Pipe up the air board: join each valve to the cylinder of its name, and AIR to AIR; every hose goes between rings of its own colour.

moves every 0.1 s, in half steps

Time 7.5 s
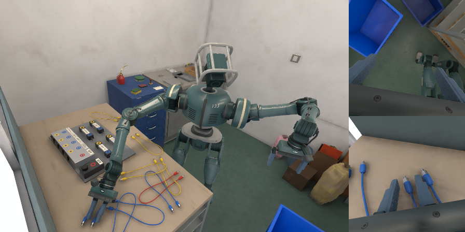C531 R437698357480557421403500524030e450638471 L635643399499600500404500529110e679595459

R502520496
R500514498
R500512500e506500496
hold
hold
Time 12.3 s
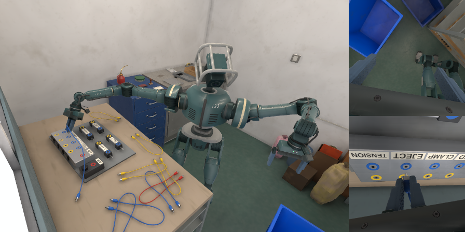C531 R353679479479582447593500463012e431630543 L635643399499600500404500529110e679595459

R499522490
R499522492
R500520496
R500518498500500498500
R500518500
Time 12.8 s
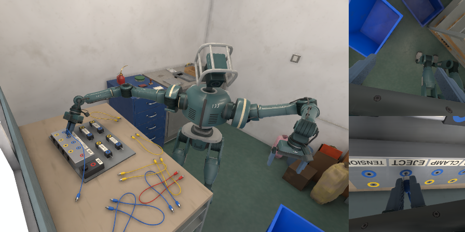C531 R353684477479582447593500463012e431630541 L635643399499600500404500529110e679595459

R498522500
R498532500
R498540500
R498540500
hold
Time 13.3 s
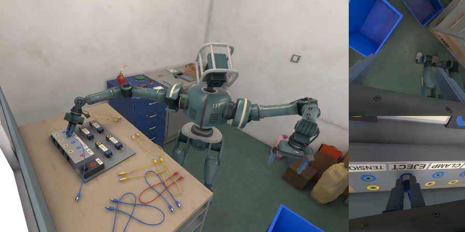C531 R353686477478580445593499462012e431631540 L636643399499600500404499529110e679595459

hold
hold
R498520498
R498510500
R498500500
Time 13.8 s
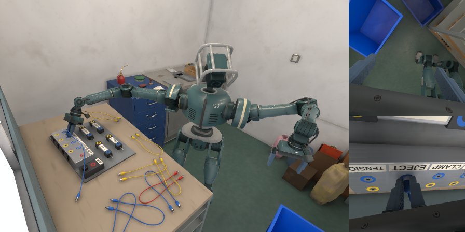C531 R353687477479582447593499463012e431631540 L636643399499600500404499529110e679595459

R500494500
hold
hold
hold
R502498500500500500500
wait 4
R500498500
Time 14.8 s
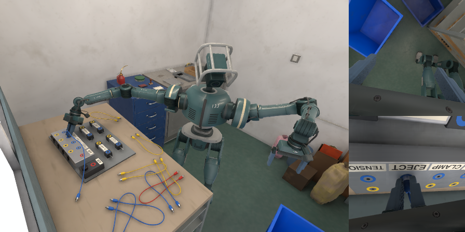C531 R353687477480583448593500463012e431631540 L635643399500600500404500529110e679595459

hold
hold
R500498500500500500512
hold
hold
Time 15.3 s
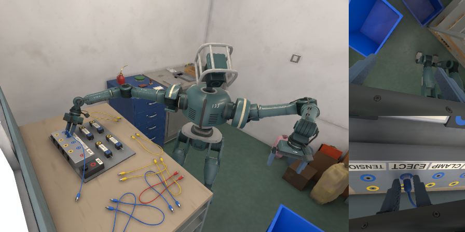C531 R353686477480583448593499463024e431631540 L635643399499600500404500529110e679595459

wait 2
R500498502
R500494502500500502500
R503482508500496502500
R505468514500492504500
R507456520500488506500
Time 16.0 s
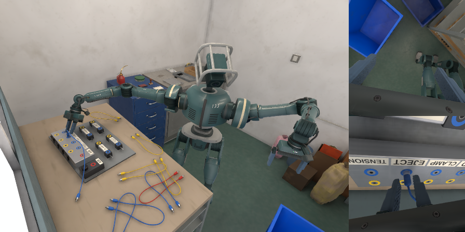C531 R353681479480583447594502466024e431630542 L635643399499600500404500529110e679595459

R510448523503486508500
R517444511505476512500
R525448486507462520516
R535456455508446529500
R543466431511434537500
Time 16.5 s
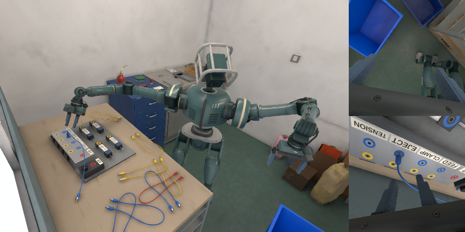C531 R360669476483582446598520499039e432629547 L635643399499600500404500529110e679595459

R548476418511428543500
R550482412511426543500
R548488414509426543500
R548494414509426545500
R548500414507426546500
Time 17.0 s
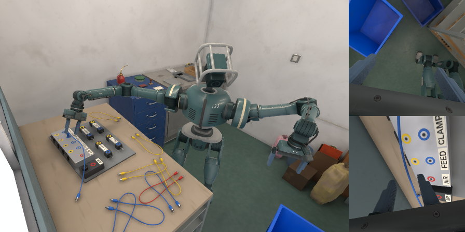C531 R372665454487582444562551559040e431629540 L635643399499600500404500529110e679595459

R550504414505426546500
R548508416505426546500
R548512416505426548500
R548514414505426548500e495500454
R550514414503428548500e494500450
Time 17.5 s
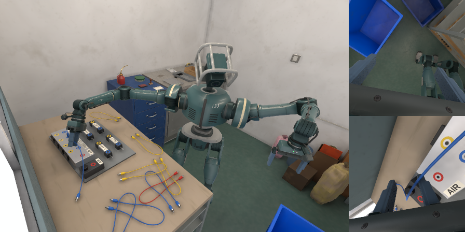C531 R385668431492580441489558580040e429629529 L635643399499600500404500529110e679595459

R548510414501428548500e496500448
R548512416501428548500e500504444
R548514414502428550500e504504440
R550522414500428550500
R550538414500428550500
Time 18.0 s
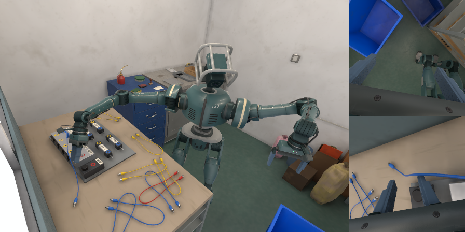C531 R398672409497578438422537551040e430630514 L635643399499600500404500529110e679595459

R548556416498428550500
R542570423498434548500
R535578431497440544500
R524568448496454534500
R512552467498470522500
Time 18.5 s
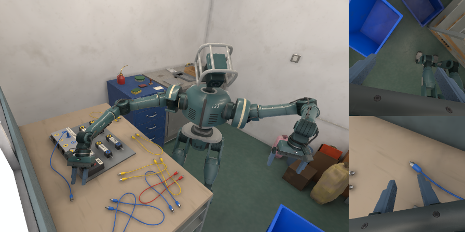C531 R407690392501577436400504503040e434638497 L635643399499600500404500529110e679595459

R503530484499484512500
R502514494
hold
hold
R498498498500500500497
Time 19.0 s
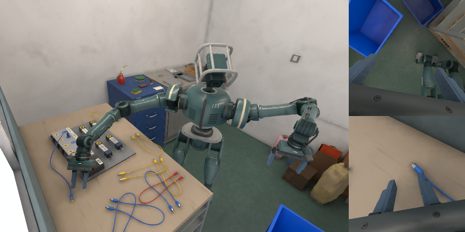C531 R407693391501577436400500499040e435640495 L635643399499600500404500529110e679595459

R487500483500502500500
R478504468500504500500
R473510458500506502500
R475516460
R484522475498504500500
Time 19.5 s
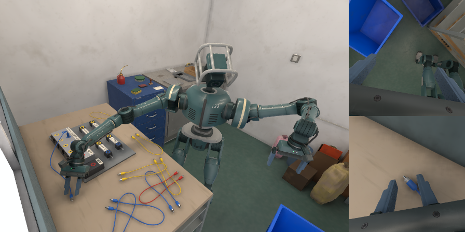C531 R402695382499577436400500501037e443642481 L635643399499600500404500529110e679595459

R493530490
R494530500
R498524500
R500518500
R500512500
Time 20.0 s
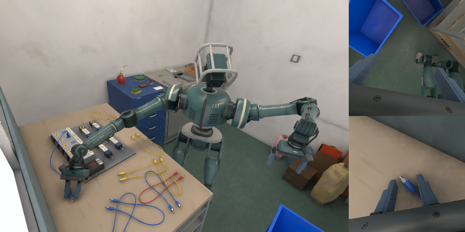C531 R401700382498576435400500503037e448645475 L636643399499600500404499529110e679595459

R500514500
hold
R500514500504500502478
hold
R498514500502500502500
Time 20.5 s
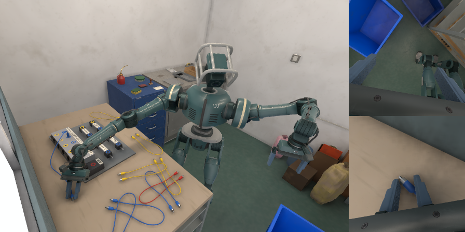C531 R402700382499576435400500502021e449645474 L636643399499600500404499529110e679595459

hold
hold
R494514502502500502497
hold
hold
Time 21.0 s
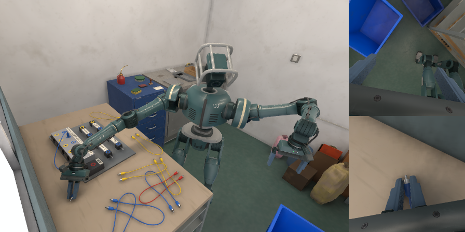C531 R401700381499576435400500502013e449645473 L636643399499600500404499529110e679595459

R494514504
R495514508
R495514510502502502493
R495514510504502502493
R495514510504500500494
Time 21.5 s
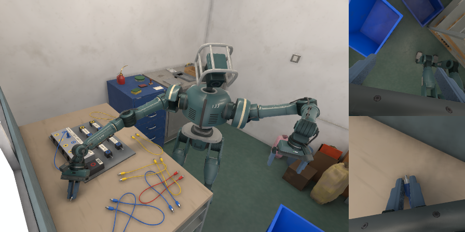C531 R401700382498576434400500502012e447645477 L636643399499600500404499529110e679595459

R495514508504500500500
hold
hold
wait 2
R495506508504500502514
R495496508504500502520
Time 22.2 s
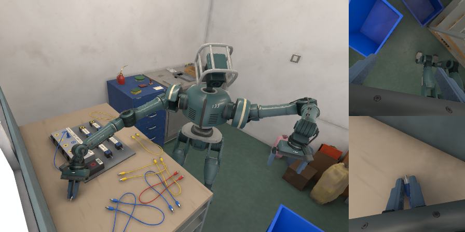C531 R401700382498576435400500502016e447645477 L635643399499600500404499529110e679595459

R497482508
R500468506
R501468516
R502476526
R500482532
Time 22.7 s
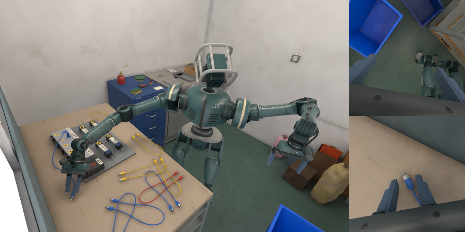C531 R401694387498577436400500502032e440642485 L635643399499600500404500529110e679595459

R502486528
R503494516
R502498506
hold
hold
